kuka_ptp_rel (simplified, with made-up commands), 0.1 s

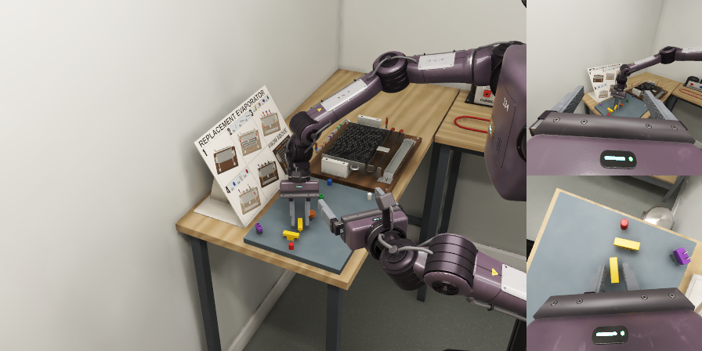R joints 80 20 -111 52 -51 29 -147, 597 -93 44, -6 43 -90, 99 11 -1, 30. L joints -20 59 38 115 -54 44 -124, 457 275 403, 44 -90 -7, -90 -44 -2, 110. Torso joints 881. Base. Camera 467 1142 1045, 15 -82 -56, -99 -15 -5

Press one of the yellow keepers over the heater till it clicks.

R: PTP_REL {A1 -0.05, A2 -0.08, A3 -0.05, A4 -0.17, A5 0.04, A6 0.07, A7 -0.05}
